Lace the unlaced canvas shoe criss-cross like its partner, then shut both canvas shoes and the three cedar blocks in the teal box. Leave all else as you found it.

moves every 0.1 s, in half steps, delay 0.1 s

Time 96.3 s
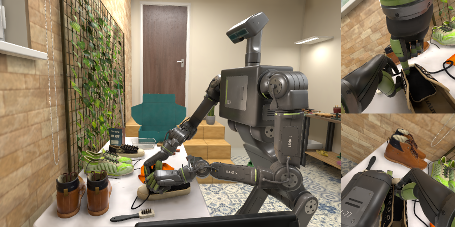C508 R479602459502597474400500496000t515538626i517553626m507544566r490542559l478541553e522563547 L479604451444582514583553521004t517466606i518440608m507457572r490460564l479460556e599577429

Lr500500502
R502492501t500512497i501490497 Lr500500501l500500502
R501482503
R500474506
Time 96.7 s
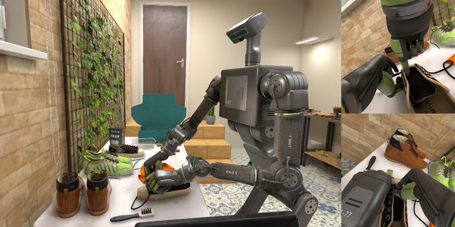C508 R479601459502597474400500496000t515538626i517553626m507544565r490542558l478542552e522563547 L479604451444582514583553521006t517468606i518438608m507457574r490460566l478460558e599577429

R499470510t501511496 Ll500501501
R498468512
R496466518
R499472516t501512496e489490515
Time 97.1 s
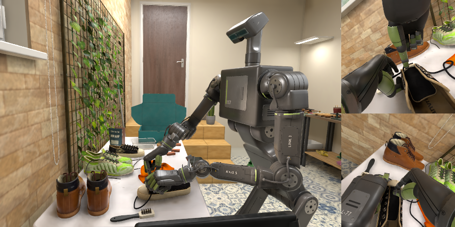C508 R478596461501597474400500496000t515538626i517553626m507544565r490542558l478542552e520562548 L479604451444582514583553521006t517468606i518438608m507457574r490460566l478461559e599577429

R501486509
Ll501500500
hold
hold
R497476528501498496500 L513484487
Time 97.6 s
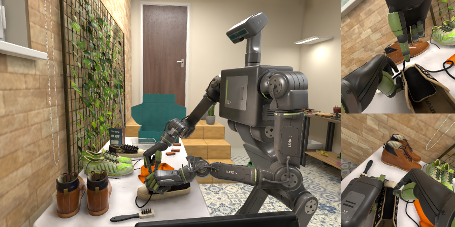C508 R478592463502597474400500496000t515538626i517552626m507544565r490542558l478542552e519561550 L479604451444582514583553521006t517468606i518438608m507457574r490460566l479461560e599577429

R493454559503496492500 L522468480498506499500t500506501i499494500
R490444573503498491500 L528456497490528492500t500508502i499492500
R491446569503498491500 L532452519481552483500
R490446566503496491500e482466553 L536454536474570476500t500503500
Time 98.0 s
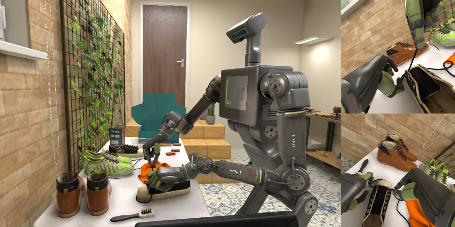C508 R477585473506597476400505494000t515538626i517552626m507544565r490542558l478542552e517558558 L483599450447583516585551512013t517473607i517434608m507457574r490460566l479461560e600575417

R491450564503496491500e483464551 L541456546469580473500
R490448566503498491500 L549468548464586475500
R491446569503498491500 L557482549460590482500
R493444571503496491500 L564496547455592489500
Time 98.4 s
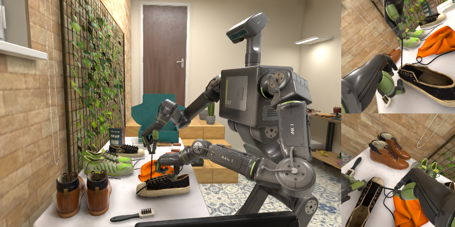C508 R474574487514597478401512492000t515538626i517552626m507544565r490542558l478542552e514551569 L492591458473595517582532453017t517475607i517430608m507457574r490460566l479461560e580557385

R493444571503496491500 L565508545456592493500
R491446571503498491500m500500501l501499501 L554518540463576496500
R489448568504498489500r500500501 L538526530475554498500
R490446566503496491500m500500502 L521534520485530499500
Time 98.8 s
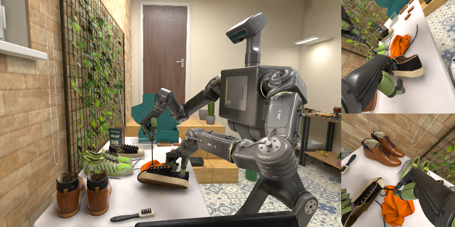C508 R473562502521596480402519491000t515538626i517552626m507544565r490542558l478541553e513543579 L506594466483599499538506408017t517475607i517430608m507457574r490460566l479461560e562543380

R492446567503496491500r500499502l500500501 L507538511
R493452557m500500502 L502526507500502500500
R496458543l500500501 L501510503
R499466535503500499500
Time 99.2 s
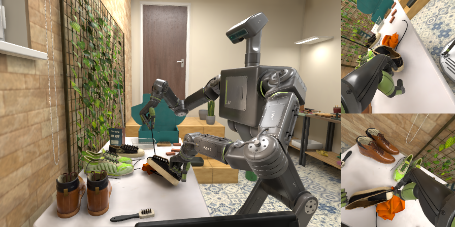C508 R471552516527595482404525489000t515538626i517552626m507544567r490541560l479541554e514534588 L508601469483598495526499403017t517475607i517430608m507457574r490460566l479461560e559544383

R498470531
R499478521
hold
R502496501
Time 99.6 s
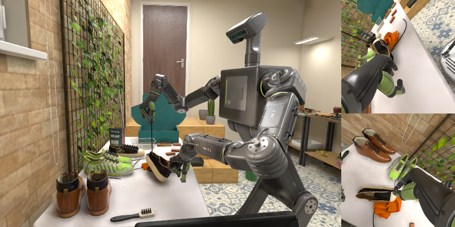C508 R470546523528595483404526489000t515538626i517553626m506544568r490541560l478541554e515530592 L508601469483598495525500403017t517475607i517430608m507457574r490460566l479461560e559544384

hold
hold
L502474494509474499500
L503450491516448495500
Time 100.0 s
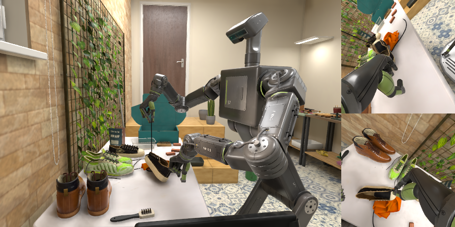C508 R470546523528594483404526489000t515538626i517553626m506544568r490541560l478541554e515530592 L508601469483598495526500403017t517475607i517430608m507457574r490460566l479461560e559544384

L504440489519436494500
L503442491518436496500
L501442490518436496500
L501446490518438496500
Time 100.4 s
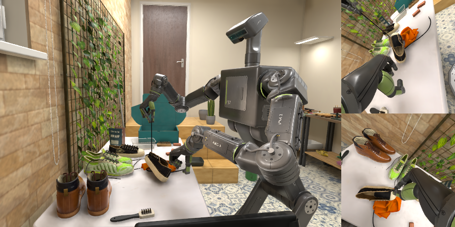C508 R470546523528595483404526489000t515538626i517553626m506544568r490541560l478541554e515530592 L508590468488599502563510423017t517475607i517430608m507457574r490460566l479461560e568549382

L502466494511462498500
hold
L503498499500498500500
hold
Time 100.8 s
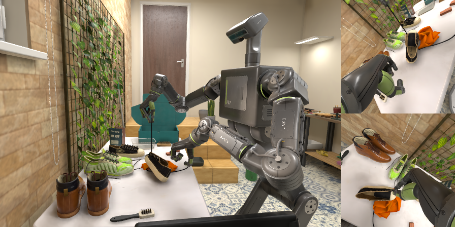C508 R470546523528594483404526489000t515538626i517553626m506544568r490541560l478541554e515530592 L508582467489599508583514446017t517475607i517430608m507457574r490460566l479461560e571553384

hold
hold
Lt500503504i499496506m499500504r500500501
Lt500512513i499485515m499499520r500502512l500501504
Lt500525517i501472516m498471544r498488541l500500526
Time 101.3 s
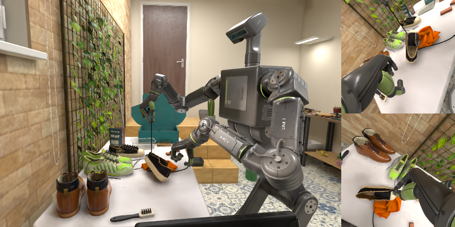C508 R470546523528595483404526489000t515538626i517553626m506544568r490541560l478541554e515530592 L508582467489599508583514446020t517477609i516428612m506457577r490460567l479461560e571553384

Lt499531512i503470509m498445545r497454554l497476546
Lt499523504i505481501m499447528r497436541l492441539
Lt498512499i504492499m500463507r499446515l491436516
Lt498505499m500483500r501476500l496458497
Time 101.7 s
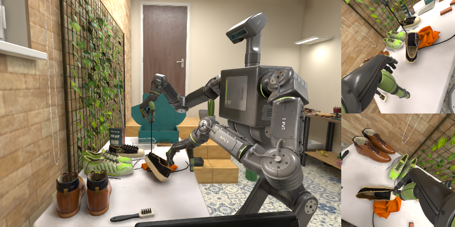C508 R470546523528595483404526489000t515538626i517553626m506544568r490541560l478541554e515530592 L508582467489599508583514446093t517509624i520396624m504405626r487411624l474423609e571553384

Lt499503499r500490498l500485494
Lr500495499l501496498
Ll500498499
L502498501e485480489
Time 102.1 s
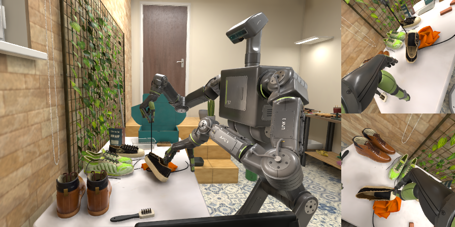C508 R470546523528595483404526489000t515538626i517553626m506544568r490541560l478541554e515530592 L508582467489599508583514446096t515512623i521394624m504394626r487394622l472396602e571553384

Le468458476
L501496498e464448471
Le462446474
Le463444479
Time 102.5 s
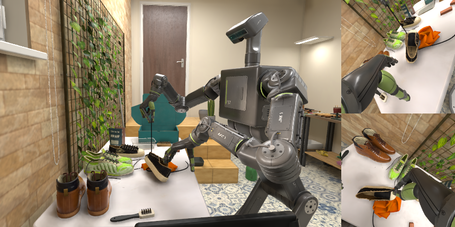C508 R470546523528595483404526489000t515538626i517553626m506544568r490541560l478541554e515530592 L508582467489599508583514446096t515512623i521394624m504394626r487393622l472396602e566546380

L501498498499500502500e463444483
Le462444487
Le463444490
L502496501e464444494
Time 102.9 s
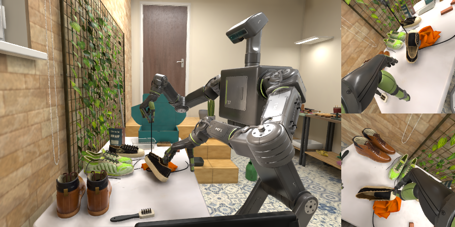C508 R470546523528595483404526489000t515538626i517553626m506544568r490541560l478541554e515530592 L508583467488599507583514446096t515512623i521394624m504394626r487393622l472396602e558534377

L500496506502496501500t500494501i500504501m500505499r500505500l500503502e463452502
L488496534505472504500i500505501e455506540
L474496569509446510500t500496501i500505501m500505500l500503502e446570589
L467494592514430515500i500502500r500502500e447602632
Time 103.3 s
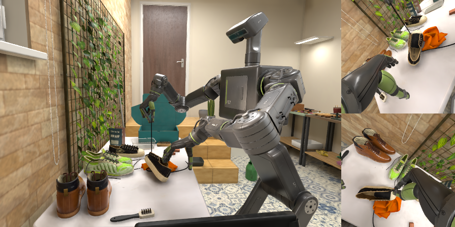C508 R470546523528595483404526489000t515538626i517553626m506544568r490541560l478541554e515530592 L506582472485599508589517458094t515507624i521399625m504398625r487398622l472398604e550527379

L465492598514426515500e454598653
L466492598514426515500e465580670
L469494597514428515500e483564680
L470492595514428515500e503552685
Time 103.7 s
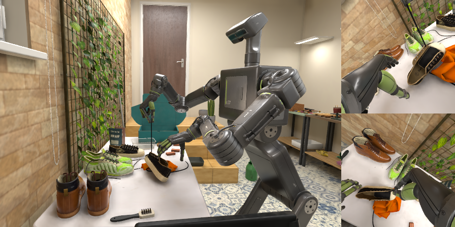C508 R470546523528595483404526489000t515538626i517553626m506544568r490541560l478541554e515530592 L497581493471595507595528511093t515507624i521400625m504400625r487399622l472399604e540547410

L471494592513430513500e512530682
L484496558508452507500
L497496520
L501498498
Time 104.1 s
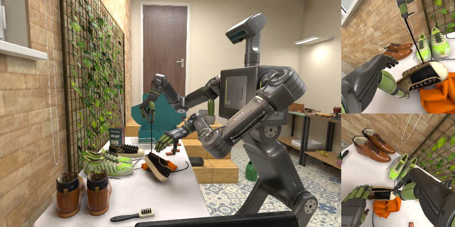C508 R470546524528594483404526489000t515538626i517553626m506544568r490541560l478541554e515530592 L492580509462593500580532550092t515507624i521400625m504400625r487399622l472399604e541553444

hold
hold
hold
L496522501e511510504
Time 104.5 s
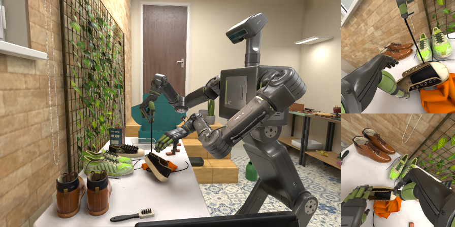C508 R470546523528595483404526489000t515538626i517553626m506544568r490541560l478541554e514530591 L491580508462593500580532550092t515507624i521400625m504400625r487399622l472399604e542553445

L486544497e515514501
L481554494e506506500
L480554495e499500502
L480552495e497496503
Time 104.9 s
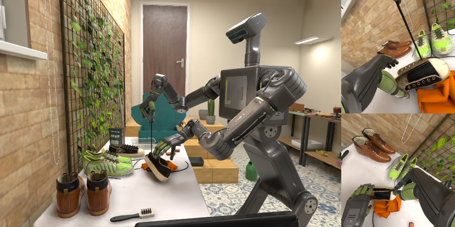C508 R470546523528595483404526489000t515538626i517553626m506544568r490541560l478541554e515530592 L488589508463593500580532550092t515507624i521400625m504400625r487399622l472399604e543555445

L482546496e492492506
L490528499e492492504
Le497496503
hold
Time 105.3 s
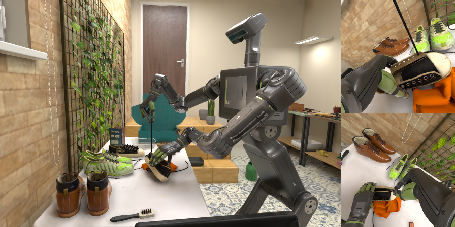C508 R470546523528594483404526489000t515538626i517553626m506544568r490541560l478541554e514530592 L484598508463593500580532550092t515507624i521400625m504400625r487399622l472399604e542554445

Lt500494500i500506500m500505500r500504500l501504502
hold
Li500505500m500505500r500504500
Lt500495500i500505500m500505500r500504500l500504502
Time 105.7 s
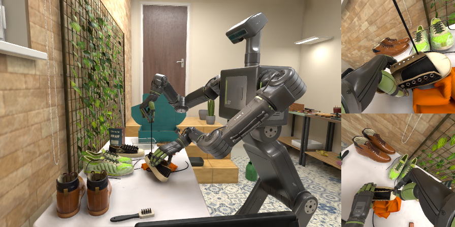C508 R470546523528595483404526489000t515538626i517553626m506544568r490541560l478541554e515530592 L484598508463593500580532550082t515502624i521406625m504404625r487403622l473403606e542554445

Lt500495500i500506500m500505500r500504500l500504502
Lt500494500m500505500r500504500l500504502
Lt500495500i500505500m500505500r500504500l500504502
Lt500495500i500505500m500505500r500504500l500505501
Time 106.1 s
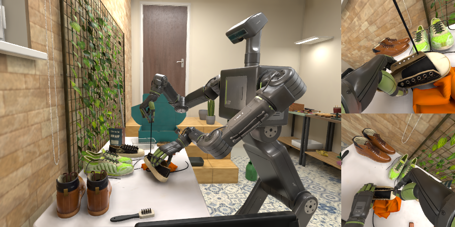C508 R470546523528594483404526489000t515538626i517553626m506544568r490541560l478541554e515530592 L484598508463593500580532550071t515496624i521412625m504410625r488407622l473407608e542554445

Lt500495500i500505500m500505500r500504500l500505501
Lt499495500i500505500m500505500r500504500l500506500
Lt499495500i500505500m500505500r500504500l500506500
Lt499500500i500501500m500505500r500504500l500505500
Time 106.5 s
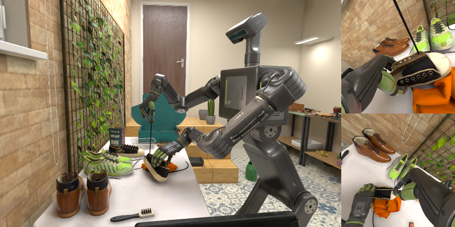C508 R470546523528595483404526489000t515538626i517553626m506544568r490541560l478541554e515530592 L484598508463593500580532550060t515492624i521417625m504416625r488412622l473415609e542554445

Lt500501500m500505500r500505500l500505500
Lt501493500i500503500m500501500r500509500
Lt501480498i500509499m500503499
Lt502470496i499514499m500505499
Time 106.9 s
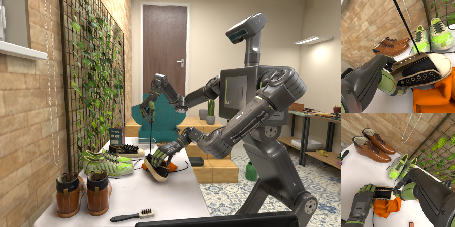C508 R470546523528595483404526489000t515538626i517553626m506544568r490541560l478541554e514530592 L484598508463593500580532550059t515492624i521418625m504418626r488420622l473421609e542554445

Lt502470495i499515498m500507498r500504499
Lt501469494i500517497m500510498l500502500
Li500518497
hold
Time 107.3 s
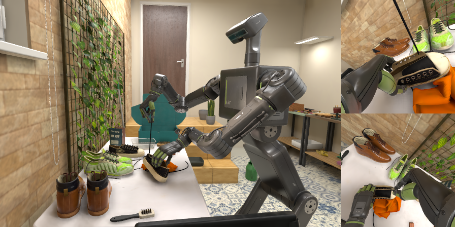C508 R470546523528595483404526489000t515538626i517553626m506544568r490541560l478541554e514530592 L484598508463593500580532550055t516489624i521419625m504419625r487420622l473422609e542554445

hold
hold
hold
L503496497
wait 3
R496492482 L501480490503490492500t499470494
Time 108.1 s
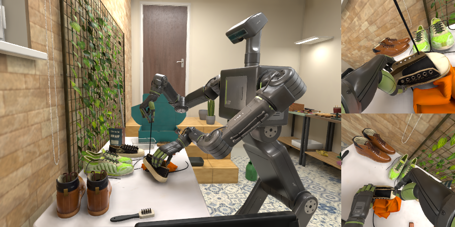C508 R470546523528594483404526489000t515538626i517553626m506544568r490541560l478541554e514530592 L485598508463593500580532550055t516489624i521419625m504419625r487420622l473423609e542554445

R487490464 L499462483504482482500e481480506
R484490454 L498456476504480476500e475474504
R486490455e472492471 L497460472504480476500e477472500
R487490458e474480478 L498466463505478474500e480476497
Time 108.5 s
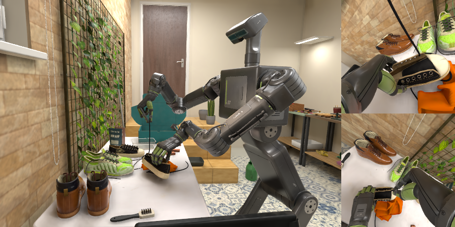C508 R467545517528594483404526489000t515538626i517552626m506544568r490541560l478541554e509531585 L484592504473596499578522559055t514489624i521419625m504419625r487420621l473423609e539551445

R486490459e475486475 L495472458505478474500e478474490
R487490458 L493476453505478474500e474470485
R486490459 L491478453504480476500e474468485
R492492474 L496484469503486484500e484480490
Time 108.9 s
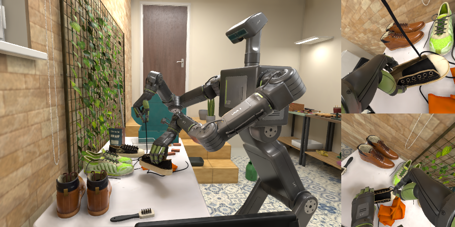C508 R464543508528594483404526489000t515538626i517552626m506544568r490541560l478541554e503528579 L483587496493600499570506571055t514489624i521419625m504419625r487420621l473423609e534545443

R499496489 L499492489
hold
hold
hold
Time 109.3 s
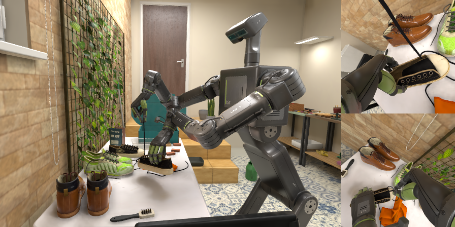C508 R462543505528594483404526489000t515538626i517552626m506544568r490541560l478541554e501528575 L483586492500600500565500576055t514489624i521419625m504419625r487420621l473423609e533543442

hold
hold
L503498497
hold
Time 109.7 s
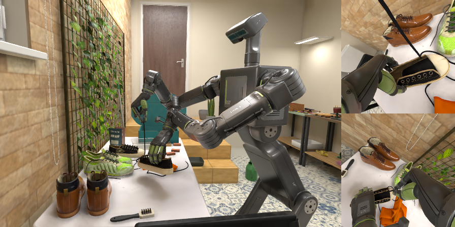C508 R462543505528594483404526489000t515538626i517552626m506544568r490541560l478541554e501528575 L483586492500600500565500576055t514489624i521419625m504419625r487420621l473423609e533543442

hold
hold
hold
R504502476 L510498476500492500500e497498484
R507504454 L519500456500484500500e493492464
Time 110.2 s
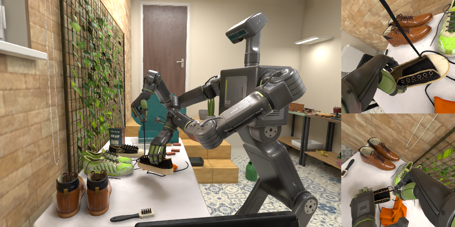C508 R462542505528594483404526489000t515538626i517552626m506544568r490541560l478541554e501528575 L483586492500600500565500576055t514489624i521419625m504419625r487420621l473423609e533543441

R507506441 L522502446499480502500e481472451
R507506441 L522500446501478503500e474458451
R509508444 L524500447500478500500e478460452
R508506446 L524500449500478500500e485466457
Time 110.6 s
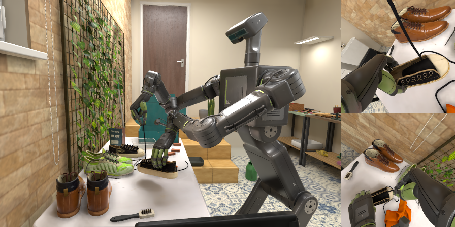C508 R463544494528594483404527489000t515538626i517552626m506544568r490541560l478541554e498530567 L487587481499600500554500584055t514489624i521419625m504419625r487420621l473423609e529539432

R508506446 L524502449500480500500e491472459
R506506445497500501500 L524502449500480500500e495476460
R507508443 L523504451500480500500e497482465
R509506444 L519508456500480500500e500486470
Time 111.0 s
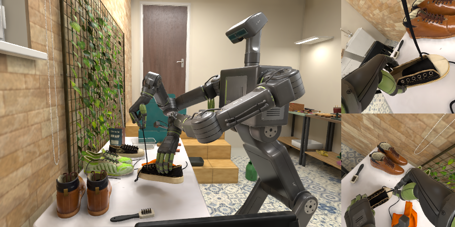C508 R464546482528594483404526489000t515538626i517552626m506544568r490541560l478541554e496531557 L491589470500600500541500591055t514489624i521419625m504419625r487420621l473423609e527532422

R507508449 L515518467500486500500e501492479
R507514456 L511528480500494500500e504502489
R507524468 L506536489e507514498
R505532480 L503538497e507516504
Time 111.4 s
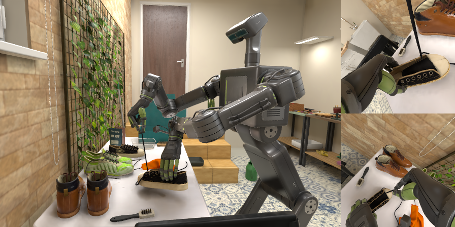C508 R465549471528594483404526489000t515538626i517552626m506544568r490541560l478541554e494532548 L494593463500600500531500595055t514489624i521419625m504419625r487420621l473423609e528531417

R503540491 L504526499
R503538497 L502506501
R502524501
hold
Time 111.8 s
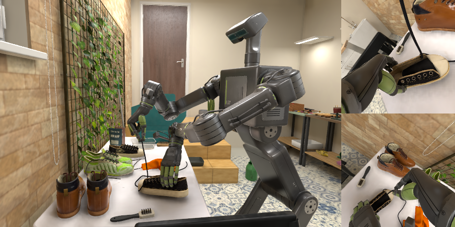C508 R465557469528594482404526489000t515538626i517552626m506544568r490541560l478541554e496536547 L495599463500600500531500595055t514489624i521419625m504419625r487420621l473423609e529534418

hold
hold
hold
hold
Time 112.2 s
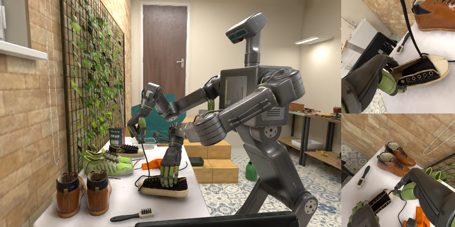C508 R465559469528594482404526489000t515538626i517552626m506544568r490541560l478541554e497536548 L495599463500600500531500595055t514489624i521419625m504419625r487420621l473423609e529534418

L502496501
hold
L502496501
hold
hold
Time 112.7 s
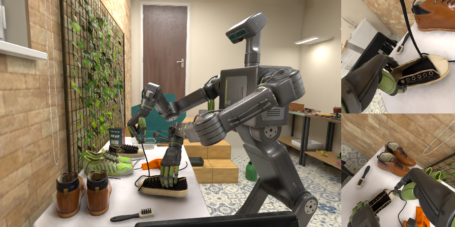C508 R465559469528594482404526489000t515538626i517552626m506544568r490541560l478541554e497536548 L495599463500600500531500595055t514489624i521419625m504419625r487420621l473423609e529534418

R502510507 L513506505
R500522513 L523516508
R501528517 L521518507
R499528516 L513518505500500500500t501477497i500513499m501507499r501503500
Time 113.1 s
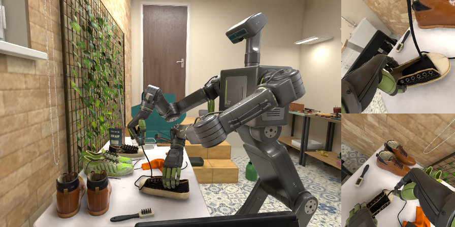C508 R464562471528594482404526489000t515538626i517552626m506544568r490541560l478541554e497538549 L497601464500600500531500595055t515489624i521419625m504419625r487420621l473423609e529535419

R499528516 L509514503t500492500i500505500m500503500r500501500
R499528515m500500499r500501499l500500499 L508506503t500502500i500499500m500499500r500499500l500499500
R499526516 L508476503t500504500i500498500m499498500r500497500l500496500
R499524515m500500498r500501498 L508440503t499506500i500497500m500496500r500496500l500494500e488474492
